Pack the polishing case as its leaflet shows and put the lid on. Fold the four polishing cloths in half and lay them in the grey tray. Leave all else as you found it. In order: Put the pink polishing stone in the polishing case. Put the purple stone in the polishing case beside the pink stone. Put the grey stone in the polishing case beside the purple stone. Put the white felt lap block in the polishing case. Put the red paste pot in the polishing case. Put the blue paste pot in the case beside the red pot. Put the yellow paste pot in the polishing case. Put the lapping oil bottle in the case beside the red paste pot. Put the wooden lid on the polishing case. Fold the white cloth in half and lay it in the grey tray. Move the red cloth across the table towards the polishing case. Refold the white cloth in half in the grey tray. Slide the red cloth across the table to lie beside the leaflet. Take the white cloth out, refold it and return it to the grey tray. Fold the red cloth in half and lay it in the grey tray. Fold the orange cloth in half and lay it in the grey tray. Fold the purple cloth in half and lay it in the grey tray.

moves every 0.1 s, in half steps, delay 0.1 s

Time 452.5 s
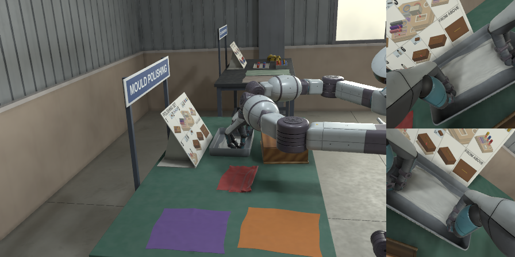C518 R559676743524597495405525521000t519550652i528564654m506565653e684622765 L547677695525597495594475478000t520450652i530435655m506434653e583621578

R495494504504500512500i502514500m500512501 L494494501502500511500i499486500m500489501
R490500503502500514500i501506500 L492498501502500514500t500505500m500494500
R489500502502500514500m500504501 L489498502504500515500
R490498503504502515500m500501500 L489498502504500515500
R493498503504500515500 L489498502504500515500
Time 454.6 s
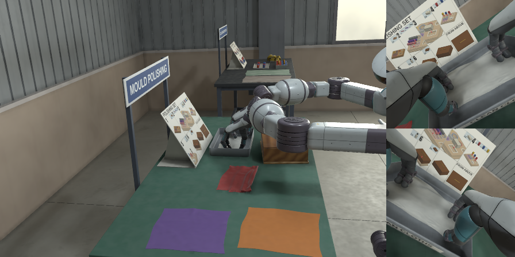C518 R553677744498600501402498522036t521530653i530586654m506586655e692625767 L541677696498600501597502477036t522470653i529414655m506414654e582620575

R499508502
hold
L498508499
hold
hold
Rm500501499 Lt499501500
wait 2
Rt501499500m500500501
hold
R499508502500500497500 L497508500500500497500
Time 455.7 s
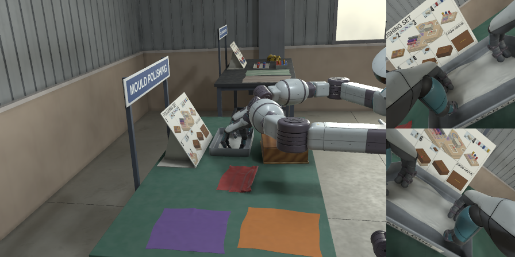C518 R553677744498600500402498522036t521530653i530586654m506587654e692625767 L541677696499600501597502477036t522470653i529414655m506414654e582620575

L497508500499500494500
R499508502500500497500 L497508500498500496500
R500508500500500497500
L500508500498500499500
Li501499500
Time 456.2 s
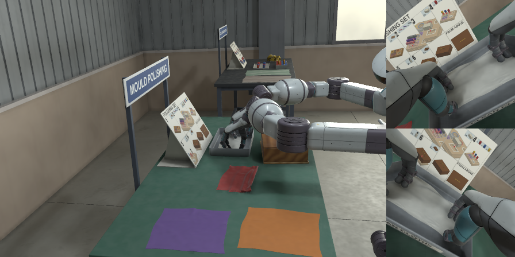C518 R553677744500600500402500522036t522529653i530586654m506586654e691625767 L541677696501600501597500478036t521471653i529415655m506414654e583620575

hold
Li501498500
Rt499500500
Lm500499501
Ri501500501 Li500499500
Rt500503500i500498500m500497500 Lt500497500i500502500m500502500
R500508503500500500500t500505500i500495500m500495500 L500508500500500500500t500495500i499504500m500504500
Ri500495500m500495500 L502508501500500503500m500504500
R502508501500500500500t500504500i500495500m500495500 Lt500496500i500504500m500504500
R500508500500500500500t500504500i500495500m500495500 Lt500496500i500504500m500504500
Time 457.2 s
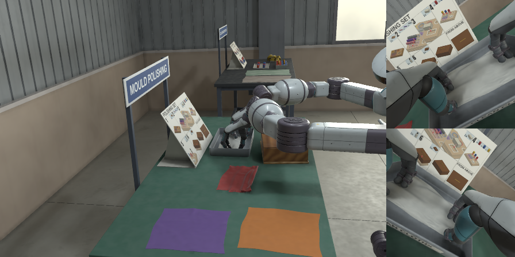C518 R553677744499600500402499522028t521533653i530582655m506582654e692625767 L541677696500600501597500478030t521467653i530417654m506417654e583620575

Rt500504500i500495500m500495500 Lt501496500i500504500m500504500
R499508502t500504500i500495500m500495500 Lt501496500i500504500m500504500
Rt500504500i500495500m500495500 Lt501496500i500505500m500504500
Rt500505500i500495500m500495500 L497510500t500496500i500505500m500504500
Rt500505500i500494500m500495500 Lt500496500i500505500m500504500
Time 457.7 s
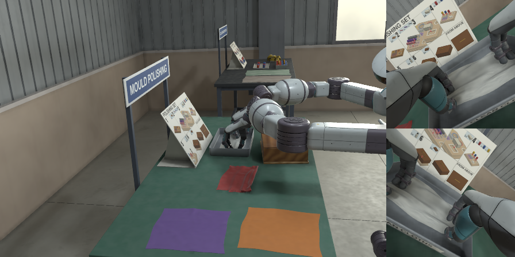C518 R553677744499600500402498522016t521538653i530575655m506574654e692625767 L541677696500600501597501478019t521462653i530423655m506424654e583620575

Rt500505500i500494500m500495500 L497508500t500496500i500505500m500504500
Rt500505500i500494500m500495500 Lt500496500i500505500m500504500
Rt500505500i500493500m500495500 Lt500495500i500505500m500504500
Rt500505500i500493500m500494500 Lt500495500i500506500m500504500
Rt500505500i500493499m500494500 Lt500495500i500506500m500504500
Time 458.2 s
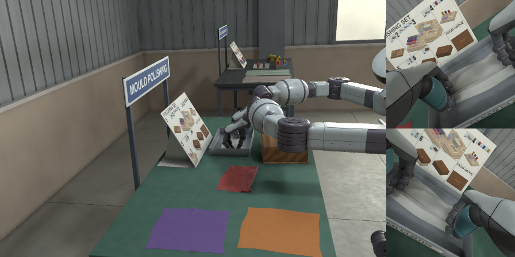C518 R553677744498600500402498522001t521545653i530567656m506567655e692625767 L541677696500600501597501478006t521457653i530431655m506430654e583620575

Rt500506500 Lt500495500i500506499m500505500
Rt500506499i500493498m500498499 Lt500494500i500506499m500505500
Rt502516495i499488496m501494497 Lt500493499m500505500
Rt503524491i499482493m501491495 Lt501494498m500501499
Rt503527489i498480492m501490495 Lt501484495i499510496m500505497
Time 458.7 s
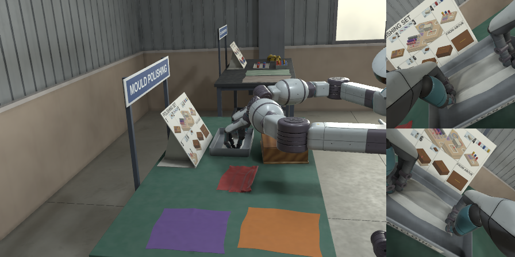C518 R553677744498600500402498522000t521547654i530564655m506563655e692625767 L541677696499600501597501478000t521454654i530436655m506436655e583620575

Lt503475491i499516494m500508496
Ri495485494 Lt503472489i499518492m501509496
Ri494491496 L498510499
Rt504518493
Rt504517493 Lt502477491i496514494
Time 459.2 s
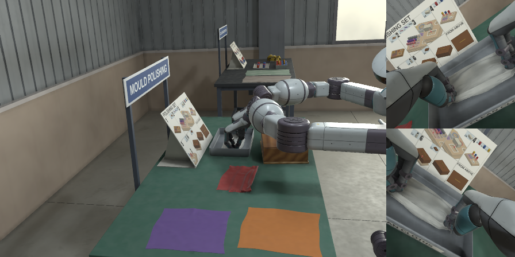C518 R553677744499600500402499522000t520556651i533555652m506560654e692625767 L541677697499600501597501478000t522448653i532440654m506437654e583620575

Ri496490495
R498502503 L497506500i497516493m500508496
R495494504 L496498499498500499500
R493486503500500497500i499488494 L494488501
R492476501 L493478500
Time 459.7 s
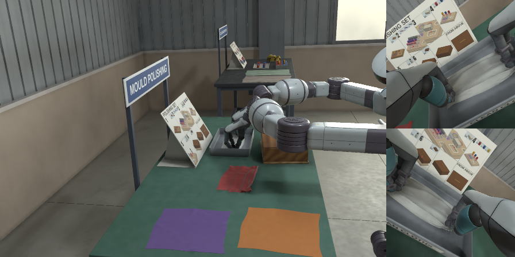C518 R553677744499600500402499522000t517557651i530557653m505562655e692625767 L541677697499600500597501478000t519449653i528438655m506437654e583620575

R490470500500500497500 L493470503498500499500
R489466502i495491496 L494466501
R489468502 L493466503
R489470502 L492470501e502478504
R489472502i496489495 L492472501
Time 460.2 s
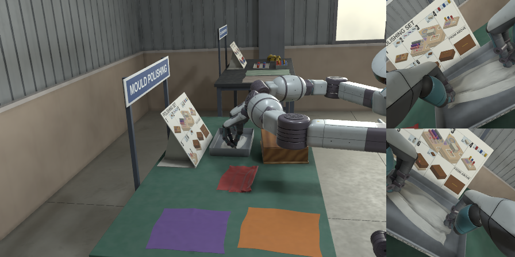C518 R551670745500600500402500522000t519558650i533557653m506561655e688624766 L539670697500600499597500478000t519448653i528438655m506437654e583617576

R492474501t502491503i497507502m500503500 L494474501
R496480502 L494480501
R497488500i497506501 L497488500
Rt504499501i499500499m501498499 L499496502
Rt503497500m500499499
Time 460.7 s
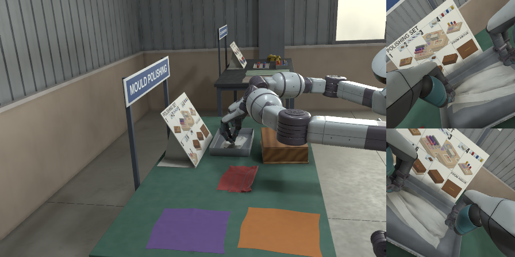C518 R549664745500600500402500522000t517558650i530561654m505564655e687622766 L538664697500600499597500478000t519448653i528438655m506437654e583613577

Rt503493501i501503501m499500500
Rt502492501m499500500
hold
Ri501504502m500502501
R504504498500500497500t501493502i502505502
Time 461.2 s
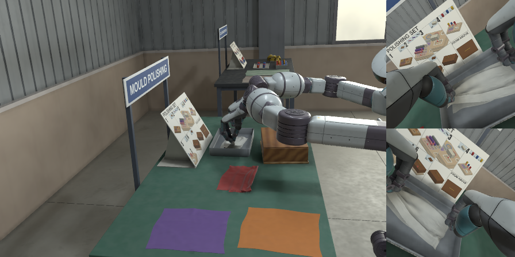C518 R549664745500600500402500522000t517557649i531560653m504564655e686622765 L538664697500600499597500478000t519448653i528438655m506437654e583613577

R508510496499500492500
R513514492496500488500t501496501
R514514490496500485500t501502499i499498499m500498499
R514514490496500485500t502512496i498492496m501495497e488492496
R514514490497500483500t504520493i498487494m501492496
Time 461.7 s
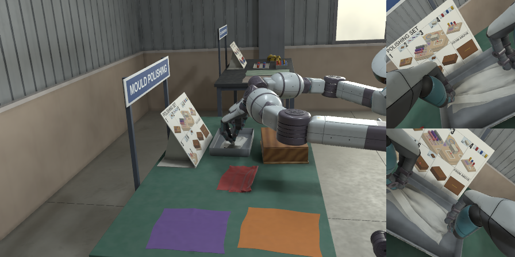C518 R551666744507600498403508522000t518551651i533564655m504566655e685622765 L538664697500600499597500478000t519448653i528438655m506437654e583613577

R516516491497500483500t503516494i499489495m501494497
R514516490497500483500t502507498i499495498m501497499
R516522491496500485500t501498501i498500501m501500500
R515526489498500486500t500495502i498503502m500501501
R513534492498500489500
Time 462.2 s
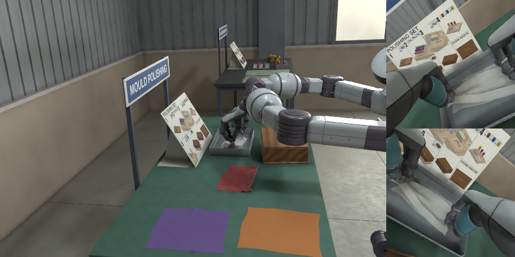C518 R556670741521598495405521521000t519555650i533563654m505564655e682621764 L538664697500600499597500478000t519448653i528438655m506437654e583613577

R509536491
R505530496t501498500m500499499
R504518498t502506498i499491497m501493498
R503510500t503515495i498486495m501490497
Rt504520493i498484493m501490496
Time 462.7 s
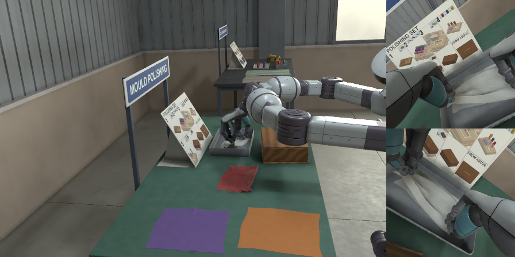C518 R558677739525597494406526521000t519552651i532562655m505564655e681623764 L538664697500600499597500478000t519448653i528438655m506437654e583613577

hold
Rm502493496
Rt504517493i495493496
Ri494492496m502493496 L498498503
Rt504517494 L490492510500504500500
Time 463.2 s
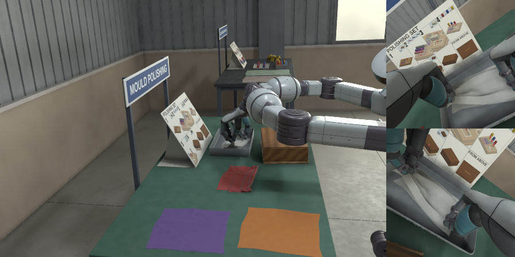C518 R558678739525597494406526521000t520556650i535555652m505561654e681624764 L538664697500600499597500478000t519448653i528438655m506437654e583613577

Ri495489495m501492496 L482488515500508500500
Ri497486494 L479484520500510500500
L476486520500512500500
L476486524502512501500
R500508503 L476490524502512501500e506492519
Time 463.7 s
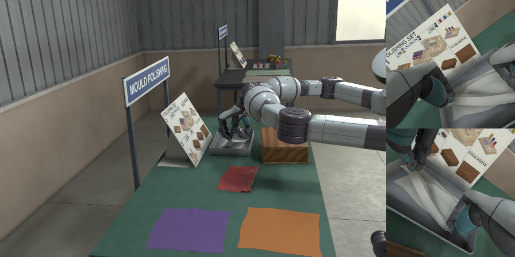C518 R558677739525597494406526521000t515556651i526560654m505563655e681624764 L534661701500600499596499471000t519448653i528438655m506437654e584613580

L476492527502512501500
L476492524500512500500
L477498526500512500500
L476496527502512501500
L476498527502512501500
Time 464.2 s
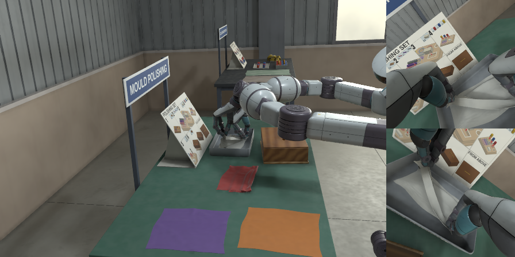C518 R558677739525597495406526521000t515556651i527560654m505563655e681623764 L528659707500600499592499461000t519448653i528437655m506438654e586612587

L478498524500512500500
L485500519500508500500
L489500512502504501500
L495500507502502501500
hold
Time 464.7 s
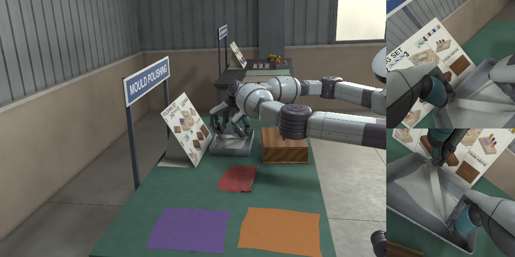C518 R558677739525597495406526521000t515556651i527560654m505563655e681623764 L524658712500600499589499454000t519448653i528437655m506438654e588613592

hold
L493510500
L486518500
L483526500
L486526500
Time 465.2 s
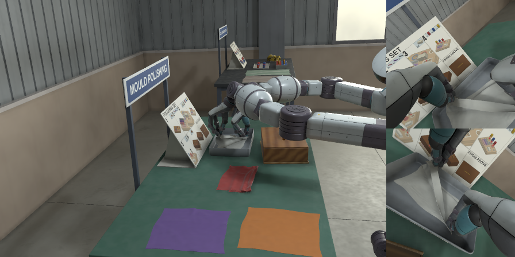C518 R558677739525597495406526521000t515556651i527560654m505563655e681623764 L522660712500600500589500454000t519448653i528437655m506438654e589614593

L488528499
L492528497
L495528494
L499526492e494506488
L504524488500498500500
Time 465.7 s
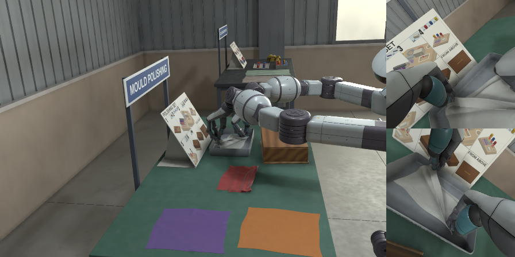C518 R558677739525597494406526521000t515556651i527560654m505563655e681623764 L520666711500600500589500454000t519448653i528437655m506438654e588618593

L508522486
L510518482500496500500
L511516481
L510512485500496500500
L507508490
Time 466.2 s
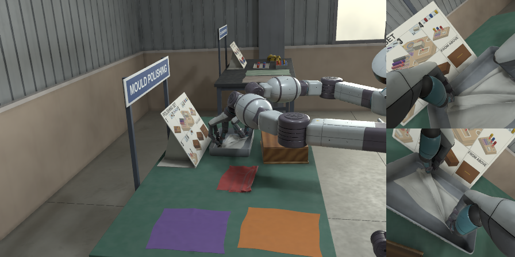C518 R558677739525597494406526521000t515556651i527560654m505563655e681623764 L523671707500600500590500456000t519448653i528438655m506438654e586620587

L503506495
hold
L500502500
hold
hold
R499496502
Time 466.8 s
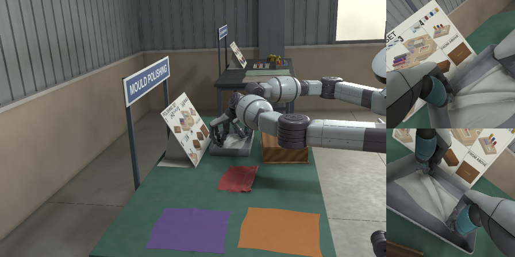C518 R558677739525597495406526521000t515556651i527560654m505563655e681623764 L523672706500600500590500457000t519448653i528438655m506438654e585620585

R498482503t508509497i502492497m501497497
R495476507501500506500t507488501i502511501m500511500
R496476509501500508500t506476503i501526502m501523499
R496482509502500511500t505468503i501529501m501524500
R493484510502500511500i501519500m501518500
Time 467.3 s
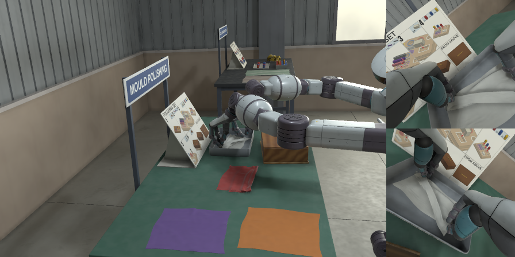C518 R557673741522597495405523521016t520541653i529576655m505580655e682623764 L523672706500600500590500457000t519448653i528438655m506438654e585620585

R492490511504500512500i501511499
R492490511504500512500m500503499e514494505
R495492511502500511500
R493490510502500511500
R493490510502500511500
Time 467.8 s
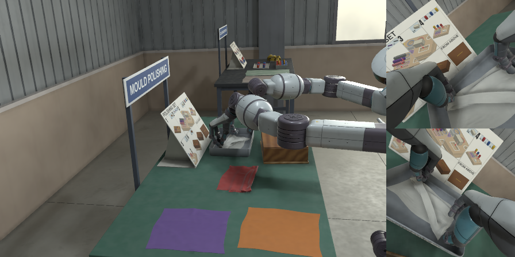C518 R555670743512599497403513522047t521524653i530592654m506592654e686622765 L523672706500600500590500457000t519448653i528438655m506438654e585620585

R492490511504500512500
R492490511504500512500
R495490511502500511500
R494492508500500510500
R495496507500500507500
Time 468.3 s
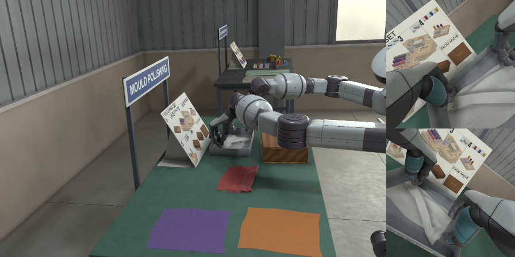C518 R553667746503600500402503522048t521524653i530592654m506592654e689622766 L523672706500600500590500457000t519448653i528438655m506438654e585620585

hold
hold
hold
L494488498
L490476498500502500500
L488466496
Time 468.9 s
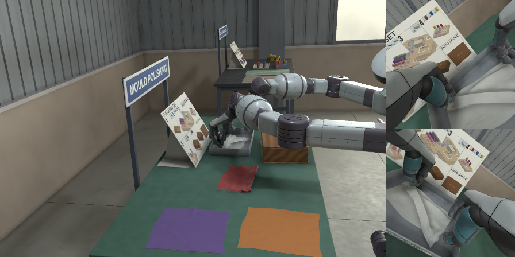C518 R552667747500600500402500522048t521524653i530592654m506592654e690623767 L523671706500600500590500457000t519448653i528438655m506438654e585620585

L489468495500504500500
L487468494500504500500
L484470491500504500500
L484474489500504500500e499482494
L483478483500506500500
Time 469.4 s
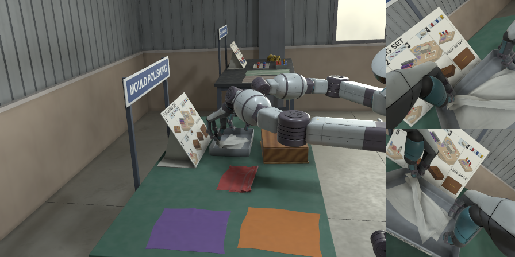C518 R552667747500600500402500522048t521524653i530592654m506592654e690623767 L520663704500600500589500454000t519448653i528438655m506438654e585617585

L482482477500506500500
L482488473500508500500
R500500500 L482490470500508500500
L483492471501508498500
L486494478501506498500
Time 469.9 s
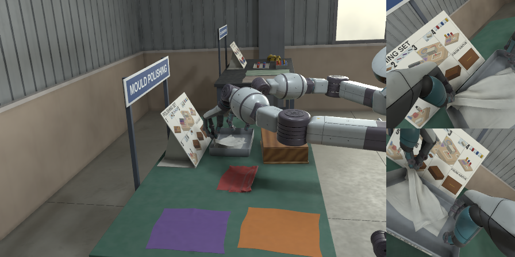C518 R552667747500600500402500522048t521524653i530592654m506592654e690622767 L515659699500600500586500449000t519448653i528438655m506438654e584615580

L491496484500504500500
L497498493
hold
hold
hold
R495504494502500504500
